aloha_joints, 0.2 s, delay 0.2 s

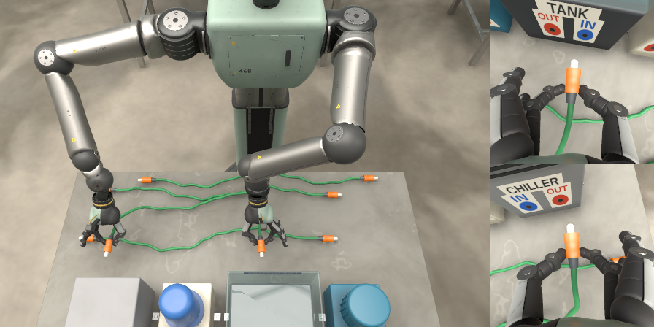R joints 80 83 -120 104 -20 -21 -164, 502 -507 119, 52 -6 -85, -12 -99 0, 16, tips 0 -17 144, 23 78 145, 0 17 146, -23 85 143. L joints 89 -6 -129 98 -64 -37 -68, 500 -13 115, 54 6 -84, 9 -100 -1, 16, tips 0 17 144, 23 -79 145, 0 -17 146, -23 -79 145. Torso joints 895. Base. Camera 892 -46 1286, -50 -1 -86, 0 100 -1
[1.550, -0.102, -2.248, 1.718, -1.118, -0.649, -1.184, 0.13, 0.000, 0.017, 0.144, 0.023, -0.079, 0.145, 0.000, -0.017, 0.146, -0.023, -0.079, 0.145, 1.395, 1.455, -2.091, 1.811, -0.355, -0.365, -2.871, 0.13, 0.000, -0.017, 0.144, 0.023, 0.078, 0.145, 0.000, 0.017, 0.146, -0.023, 0.085, 0.143, 0.895, 0.000, 0.000, 0.000]

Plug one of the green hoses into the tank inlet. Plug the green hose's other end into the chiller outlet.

[1.399, -0.033, -2.231, 1.504, -0.889, -0.741, -1.599, 0.01, 0.000, -0.015, 0.124, 0.023, -0.079, 0.144, 0.000, 0.030, 0.112, -0.023, -0.079, 0.144, 1.293, 1.261, -2.125, 1.566, -0.175, -0.228, -2.924, 0.01, 0.000, 0.016, 0.124, 0.023, 0.078, 0.145, 0.000, -0.032, 0.110, -0.023, 0.089, 0.140, 0.895, 0.000, 0.000, 0.000]
